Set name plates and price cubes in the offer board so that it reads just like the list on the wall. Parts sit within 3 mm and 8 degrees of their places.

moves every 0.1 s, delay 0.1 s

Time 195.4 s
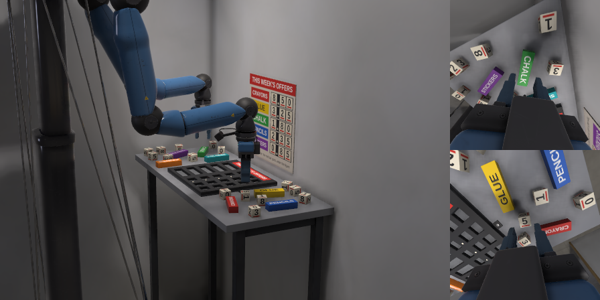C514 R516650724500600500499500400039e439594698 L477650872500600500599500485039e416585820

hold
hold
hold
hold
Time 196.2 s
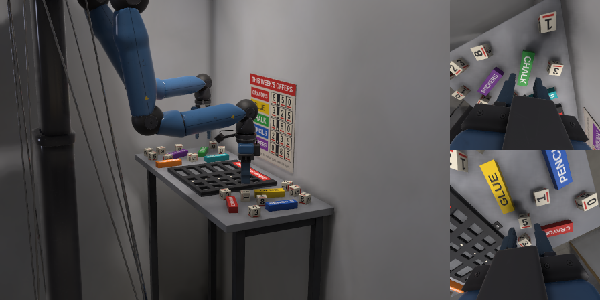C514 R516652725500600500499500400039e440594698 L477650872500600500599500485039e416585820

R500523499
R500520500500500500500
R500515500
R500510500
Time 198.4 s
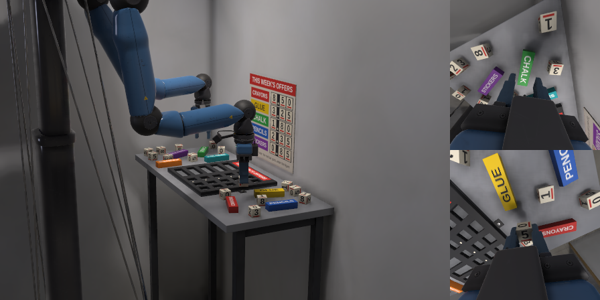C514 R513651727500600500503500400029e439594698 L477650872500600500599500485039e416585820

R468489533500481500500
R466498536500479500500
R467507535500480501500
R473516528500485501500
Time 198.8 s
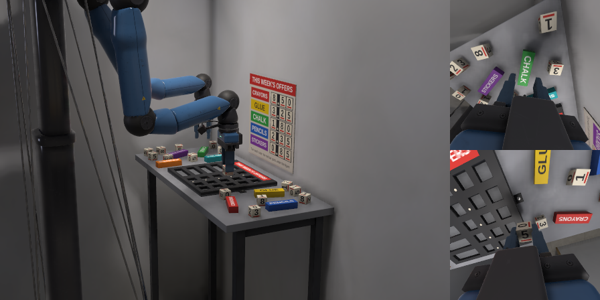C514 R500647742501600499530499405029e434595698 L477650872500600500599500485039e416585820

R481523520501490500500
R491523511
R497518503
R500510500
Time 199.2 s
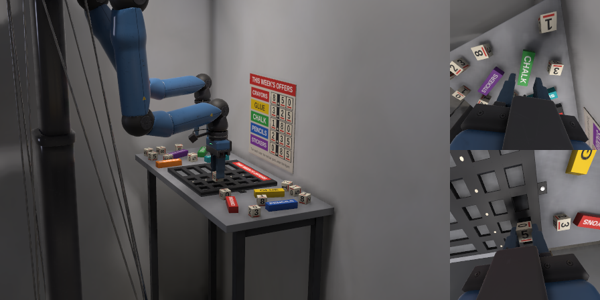C514 R493656750500600499542499409029e432595698 L477650872500600500599500485039e416585820

hold
hold
hold
R499502500 L501505500
R499506500500499501500 L501510501
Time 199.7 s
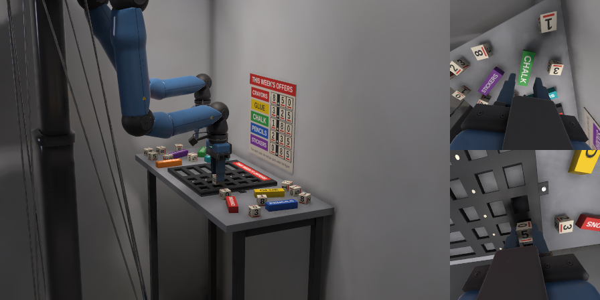C514 R493658750500600500542500409029e432595698 L477650872500600500599500485039e416585820

R500508500 L501517500
R500508500 L501522500
R500507500 L500522500
R500506500 L500520500
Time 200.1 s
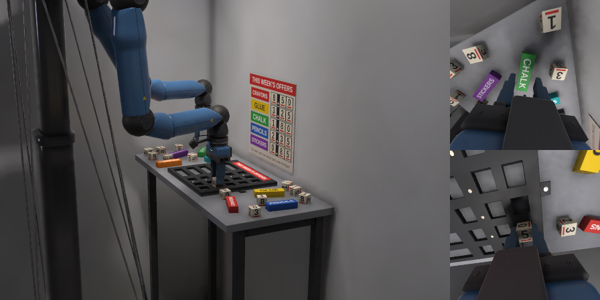C514 R493661750499600500542500409029e433595698 L477657872500600500599500485039e417584821

L500515500
L500510500
hold
hold
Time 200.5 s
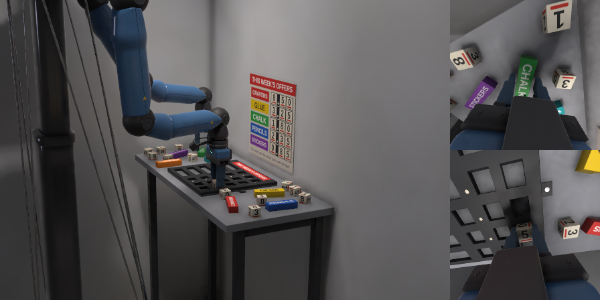C514 R493663750499600500542500409029e433595698 L477664872500600500599500485039e419583822

hold
L499500500
hold
hold
R500500500500500500510 L500500500500500500485
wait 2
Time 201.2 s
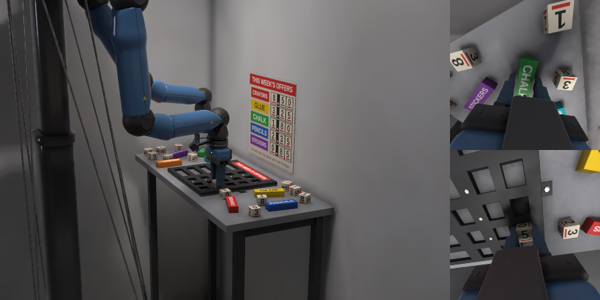C514 R493663750499600500542500409029e433595698 L477664872500600500599500485039e419583822

hold
hold
hold
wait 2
R499496500 L500496500
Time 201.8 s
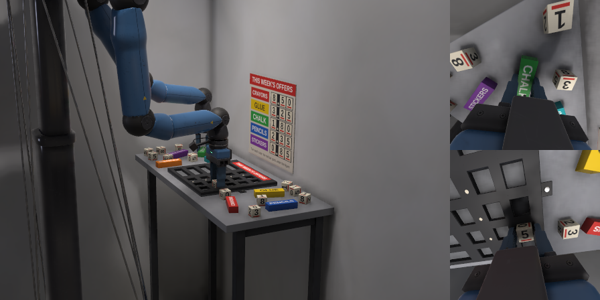C514 R493663750499600500542500409039e433595698 L477664872500600500599500485029e419583822

R499491500 L500489500
R500484499 L500481498
R501478497500501500500 L500473497
R501479494500507500500 L500470487499499500500
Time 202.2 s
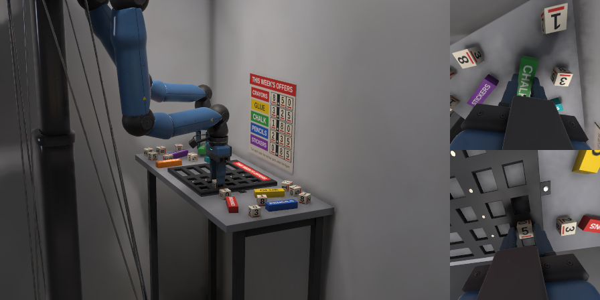C514 R493659750500600500542500409039e432595698 L477660872500600501599500485029e418584821

R503487489500518500500 L502472472499495500500
R504493486500527500500 L504478457500491500500
R504496484500532500500 L505484447500488500500
R505497484500536500500 L505490441499485500500
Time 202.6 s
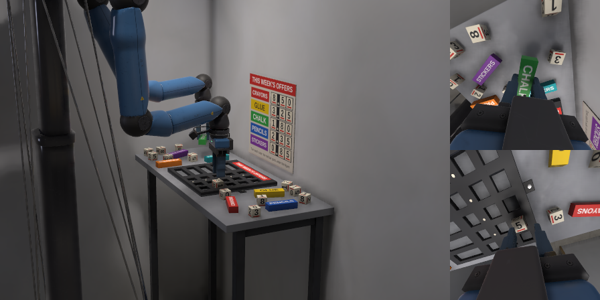C514 R494652746500600500519500402039e431595696 L478648861501600500600499492029e413588814

R505498484500538500500 L505494439499484500500
R505500484499538500500 L505498439499483501500
R504501484499538500500 L505502439499483500500
R504502485500538500500 L506506440499484500500
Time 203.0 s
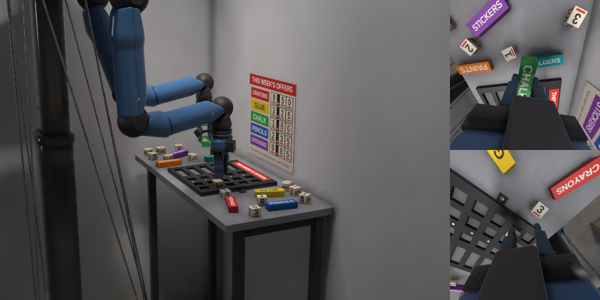C514 R496652738499600500463500407039e429595695 L480645835500600501599500516029e407592803

R505503485500537499500 L506509440499484500500
R505505485500533499500 L505514446499487500500
R504506486500527500500 L503521457499491500500
R503508489500520500500 L502524472
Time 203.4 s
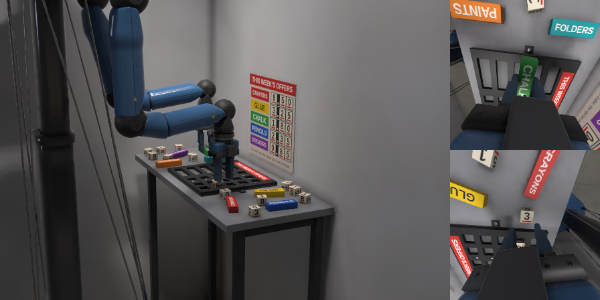C514 R498653732500600500420500440039e427595694 L482649810500600500593500537029e403593796

R502510493499511500500 L501522488
R501509496499504500500 L500516497500499499500
L500507500
L500501500500500500500
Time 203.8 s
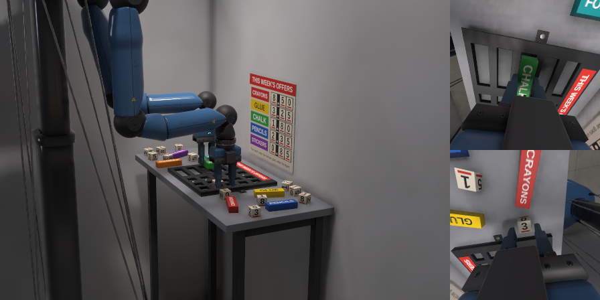C514 R499657728500600500410500457039e427595694 L482658803500600500591500541029e402593795

hold
hold
R500504500 L500503500
R500508500 L499507500501500501500
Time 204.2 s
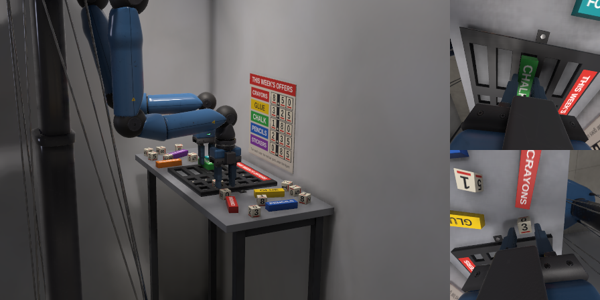C514 R499657728500600500410500457039e427595694 L482658803500600500591500542029e403593795

R500511500 L499508500
R500513500 L500508500
R500511500 L500507500
R499508500 L500505500
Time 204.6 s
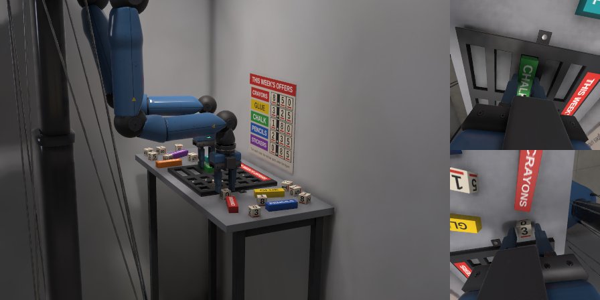C514 R499662728500600500410500457039e427595694 L482662803499600501591500542029e403593795

R500504500501500499500 L500503500
hold
hold
hold
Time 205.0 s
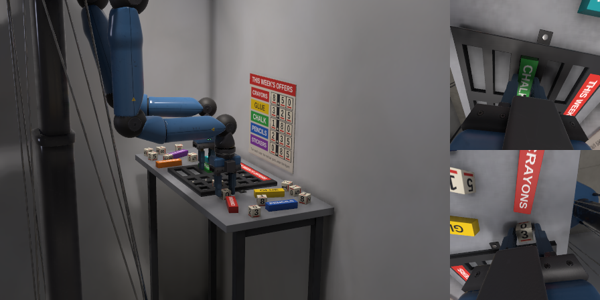C514 R499664728501600500410501457039e427595694 L482663803500600500591500541029e403593795

R500500500500500500485 L500500500500500500510
hold
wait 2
L500500500
hold
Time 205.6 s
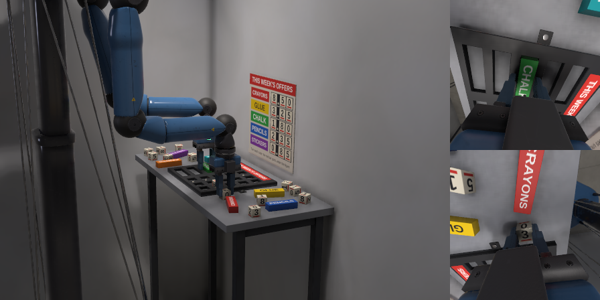C514 R499664728501600501410501457029e427595694 L482663803500600500591500542039e403593795

R500496500 L500496500
R500489500 L500490500
R499480501 L499483500
R499472502 L497477502
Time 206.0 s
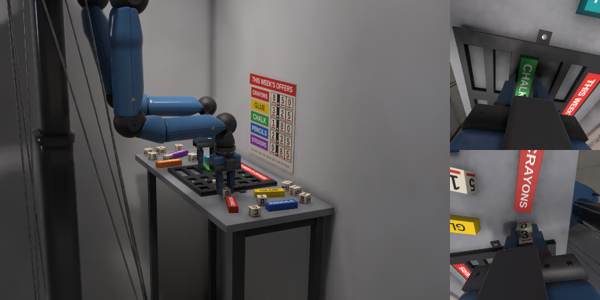C514 R499662728501600501410501457029e427595694 L482661803500600500591500542039e403593795

R497471507500494501500 L489476509500499500500
R494475515499484501500 L477482518500498500500
R492481522499473500500 L465488527500496501500
R491487525500465500500 L458492534500494501500
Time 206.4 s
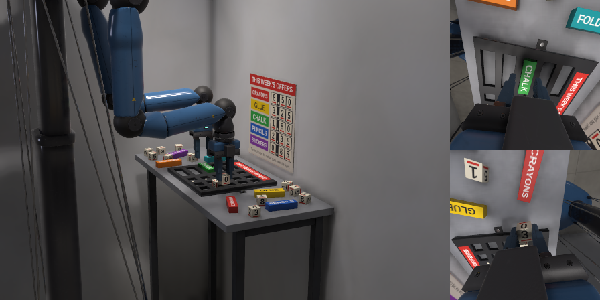C514 R498650731500600500415500447029e427595694 L477652807500600501590499543039e398594795

R490492526500462500500 L454495537500494500500
R491495526500461500500 L453497538500493500500
R491498526500460501500 L453499538500493501500
R491501525500460501500 L453502538501493501500
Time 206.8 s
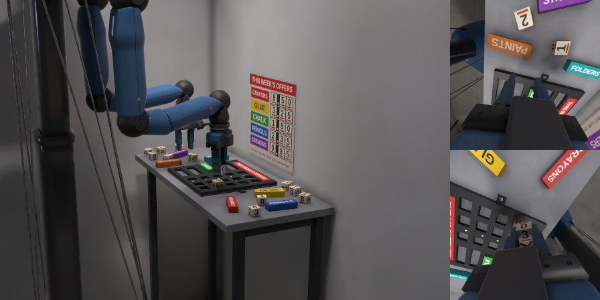C514 R494646743501600500457500410029e430595695 L458649823500600500586500551039e384595793

R491503525500460501500 L453505538501493500500
R491506526500461500500 L454506537500494500500
R491511525500466500500 L458509534500495501500
R492517522501474500500 L464512529501495501500
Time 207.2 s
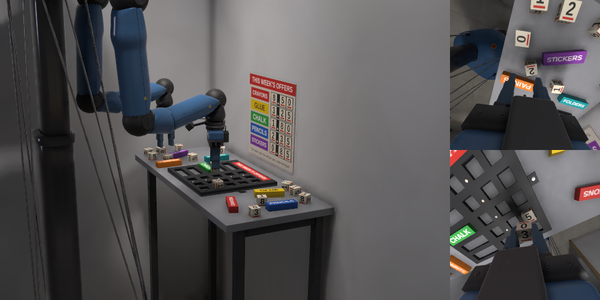C514 R490648754500600499516499401029e433595699 L438650840501600499580500559039e378595787

R494520515501484501500 L474513521
R497520507 L485514513
R500514501500499500500 L492511506
R500506499
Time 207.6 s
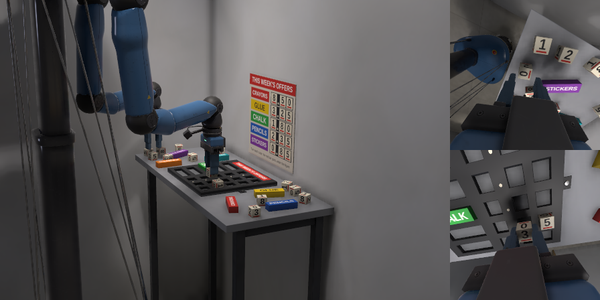C514 R487656761500600499542500409029e435595701 L427656849500600500578500563039e378595785

L499501501
hold
hold
R500503500 L501503501
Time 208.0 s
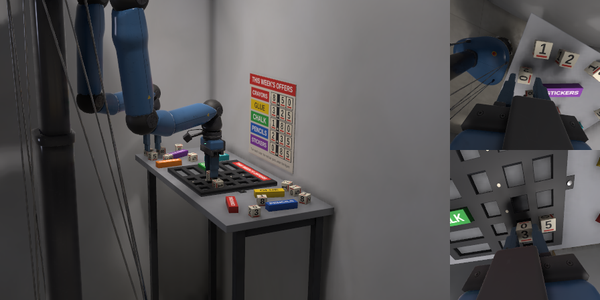C514 R487658761500600499542500409029e435595701 L426657850500600500578500563039e379595785

R501506501501501500500 L501507501
R501508501 L501511501
R500509500 L500513500
R500508500 L500511500
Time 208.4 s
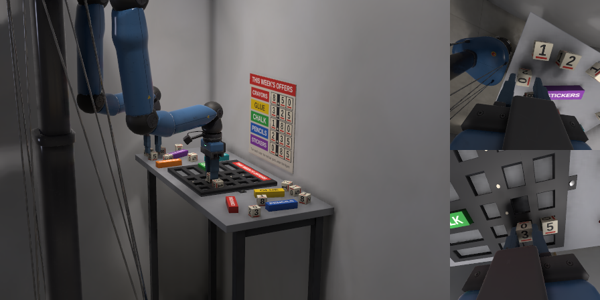C514 R488660761500600500541500409029e435595701 L426660850500600500578500563039e379595786

R500505500 L500508500
R500502500 L500504500
hold
hold
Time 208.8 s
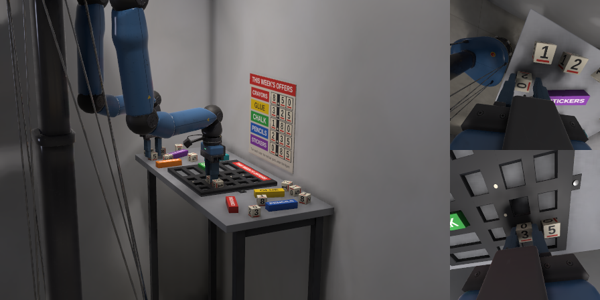C514 R488663761500600500541500409029e435595702 L426664850500600500578500563039e379595786

R500500500
R500500500500500500510 L500500500500499500485
hold
hold
hold
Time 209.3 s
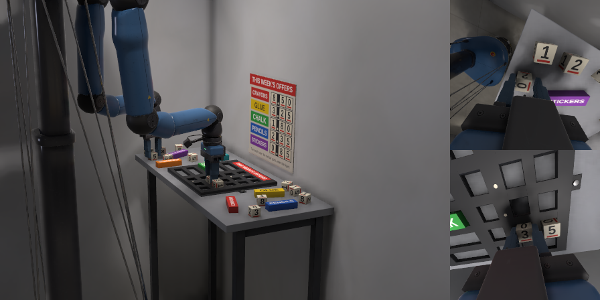C514 R488663761500600500541500409036e435595702 L426664850500600500577500564039e379595786

hold
hold
L500498500
R500495499 L500492500
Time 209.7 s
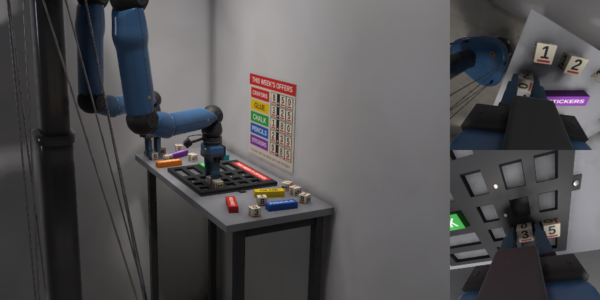C514 R488663761500600500541500409039e435595702 L426664850500600500577500563029e379595786

R500489499 L500484499
R500483500 L501475497
R500479498 L503470493500502500500
R505480488 L509472484500511500500
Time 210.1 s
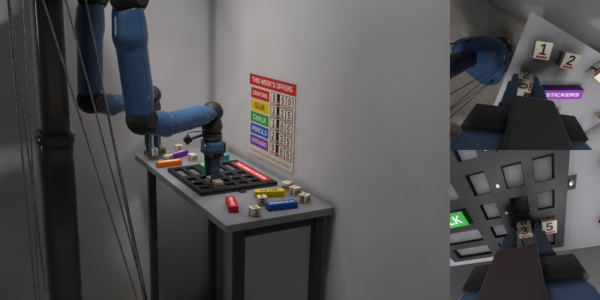C514 R488658761500600500541500409039e435595701 L427657850500600500577500563029e379595786

R511484477 L515478474499522500500
R515488467 L517484469499531500500
R518491460 L518489469499536500500
R521494456500501500500 L518492469500539500500
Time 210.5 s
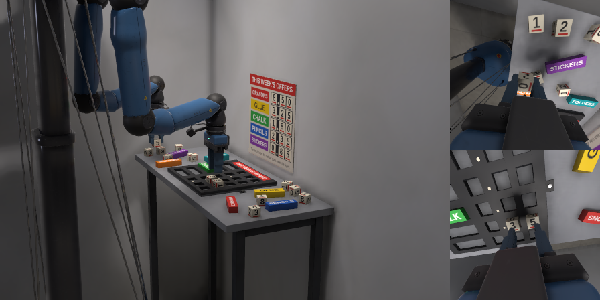C514 R492651752500600501541501409039e433595698 L432647840500600500593500538029e375594784

R522496454 L517494469499540500500
R522497452499501499500 L516496470499540500500
R523499452 L516497472499540500500
R523501452499501500500 L516497472499541499500
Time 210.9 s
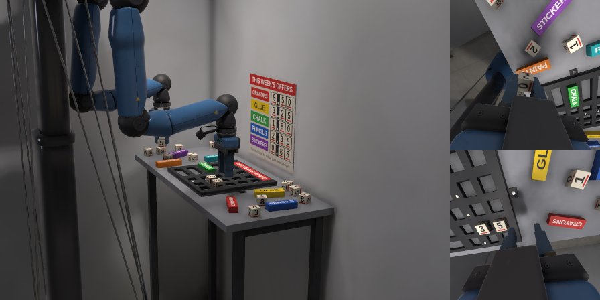C514 R501649732500600501540501408039e430595695 L439644826499600500598501479029e371594785

R523502452499501500500 L517497471499541499500
R523503451 L517499471500541500500
R523504452 L516499472500540500500
R522506454499501499500 L516500472499540500500
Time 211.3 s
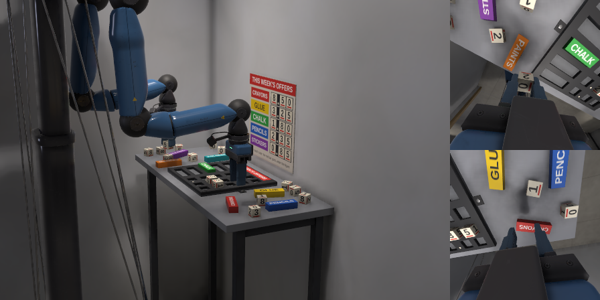C514 R510649710500600501539501408039e432595695 L446643814500600501566501425029e371594788

R520508458 L516500471499541500500
R517510465 L516501471499541500500
R514512473 L516502472499540500500
R509512482 L516502472499540500500
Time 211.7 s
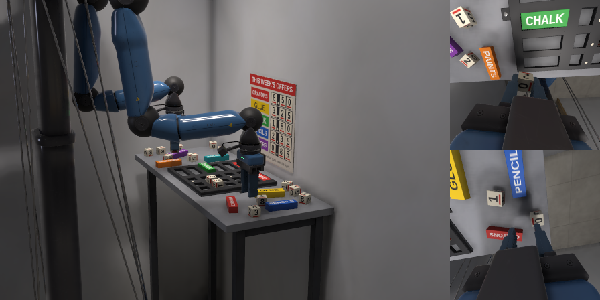C514 R518653692500600501538501408039e438595694 L453644801500600500510500400029e374595792

R505510490499501500500 L516502471500540500500
R502506496 L517504470500540500500
L517505470499540500500
L517507470499539500500
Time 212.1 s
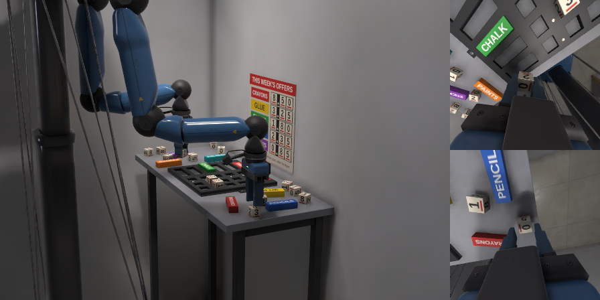C514 R521657687500600500537500407039e441594694 L460645788499600501451500413029e381595793

L517509469499536499500
L517515470499528499500
L515520474500519500500
L509521485500510500500
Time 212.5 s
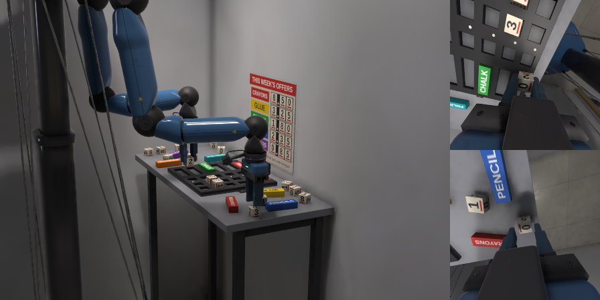C514 R521657687500600500537500407039e441594694 L467650774500600500413500450029e390595791

L502519495
L499511500
L499503501
hold
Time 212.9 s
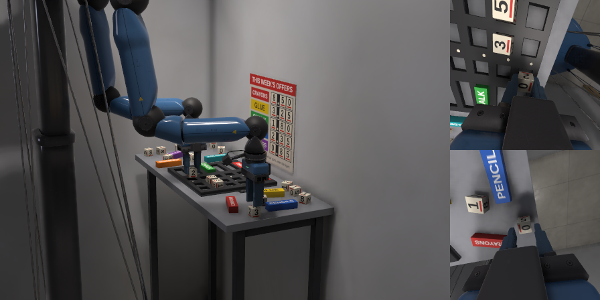C514 R521657687500600500537500407039e441594694 L470658770500600501409500458029e393595790

hold
R501504500 L501503499
R501508500500501500500 L501507498499500500500
R501511500 L501508499
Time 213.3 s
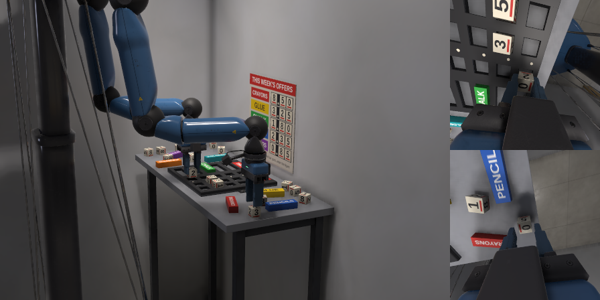C514 R521658687500600500537500407039e441594694 L470658770500600500409500458029e393595790

R500513500 L500508500
R500511501 L500507500
R500507500 L499506500
R500504500 L500503500
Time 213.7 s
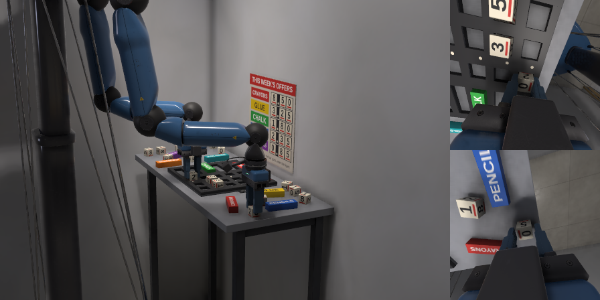C514 R521663687500600500537500407039e442594694 L470662770500600499409499458029e393595790

hold
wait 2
R500499500500500500485 L500500500500500500510
hold
hold
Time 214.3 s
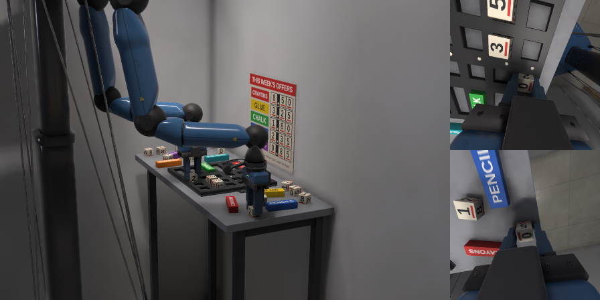C514 R521664687500600500537500407039e442594694 L470663770500600500409500458029e393595790

hold
hold
hold
R500497500 L499497500
R500490500 L499492500
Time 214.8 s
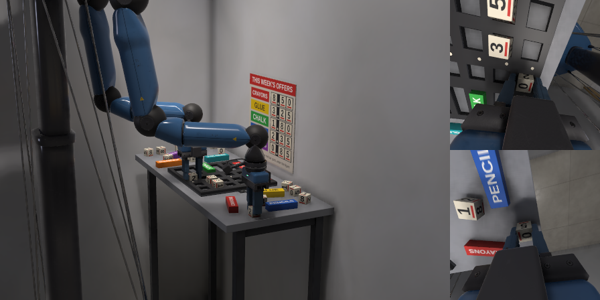C514 R521664687500600500537500407029e442594694 L470663770500600500409500458039e393595790

R499481501 L500485500
R499474502 L500479501
R497472509500497501500 L496478508500502500500
R494474521500491501500 L491482520500505500500
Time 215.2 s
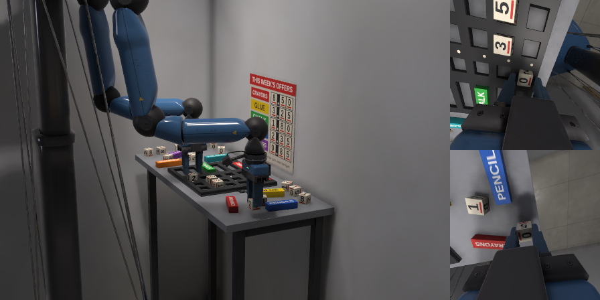C514 R521656687501600500537500407029e441594694 L470657770500600500409500458039e393595790

R491478532500483500500 L488487531500509500500
R489484539500475500500 L485491538500513500500
R489489541500471501500 L483494542500517500500
R489493541501469501500 L483496543500519500500
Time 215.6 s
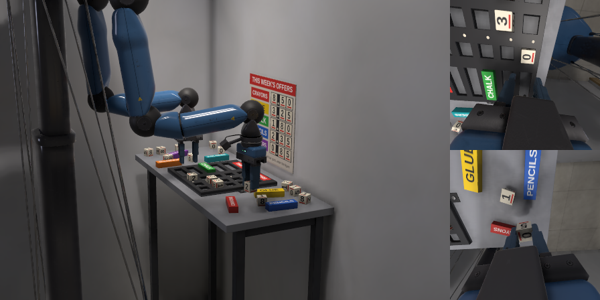C514 R518647700500600499558499419029e438595695 L465650782500600499405500470039e386595792

R489496540501468500500 L482497544501520500500
R489497540501468500500 L482498544501521500500
R489498540501468500500 L483500544501521500500
R490500540500468500500 L483501544501521500500
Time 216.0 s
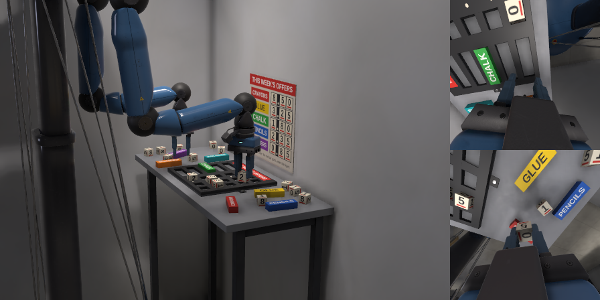C514 R513645718500600499589500455029e437595697 L458649801500600499400500500039e379595792

R490502540500468501500 L482502544501521500500
R489504541501468501500 L482503545501520500500
R489506541501469500500 L483505544501519500500
R489508541501470500500 L483507543501518500500
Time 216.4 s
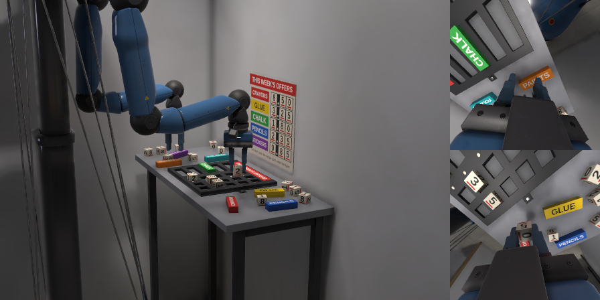C514 R509645736500600499600500503029e438594700 L450650821500600499405500531039e377595790

R490513537500476500500 L485509539501516500500
R492519532500484500500 L488511533501512500500
R494521522501491500500 L491512524501507500500
R497520509 L494512515501503500500
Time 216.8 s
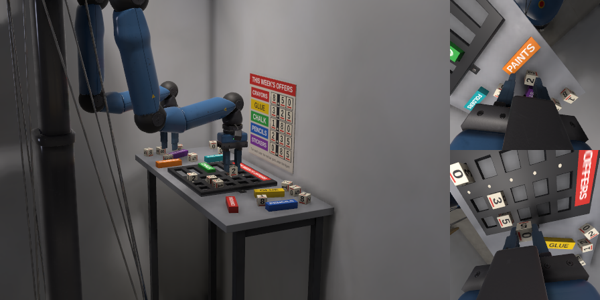C514 R505651753500600499592501539029e442594704 L444653838500600499415501552039e380595790

R500514501 L497509507
R500506499
R500501499500500500500 L500500500
hold
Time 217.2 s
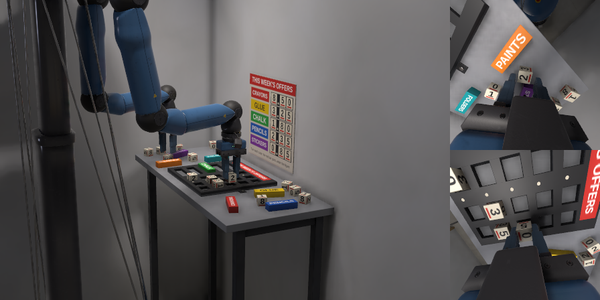C514 R504658755500600500591500541029e442594705 L442657842500600500416500554039e381595790

hold
R500503500 L499504501
R500506500 L499508501
R500508500501500500500 L499511501
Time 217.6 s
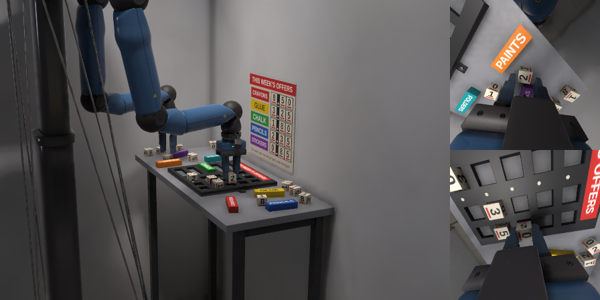C514 R504658755500600500591500542029e442594705 L442658842500600500416500554039e381595790

R500508500 L500512500
R500507499 L500511500
R500505500 L500508500
L500504500
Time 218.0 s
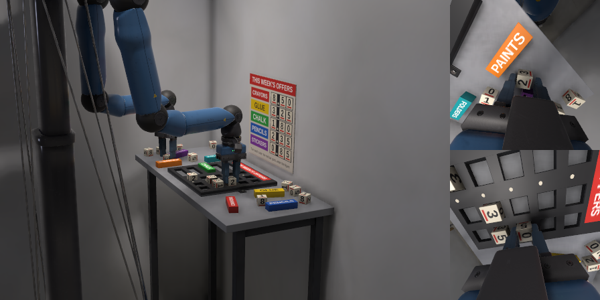C514 R504662755500600500591500542029e442593705 L442663842500600500416500554039e382595791

hold
R500500500
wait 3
R500500500500500500510 L499500500500500500485
hold
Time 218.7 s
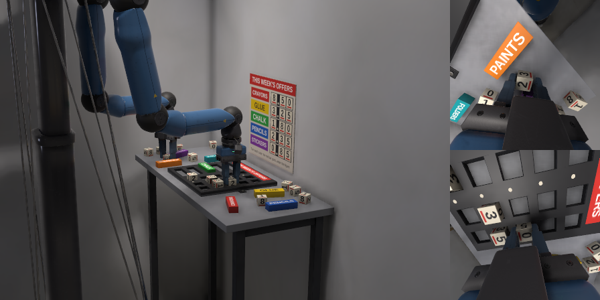C514 R504663755500600500591500542029e442593705 L442664842500600500416500554039e382595791

hold
hold
hold
hold
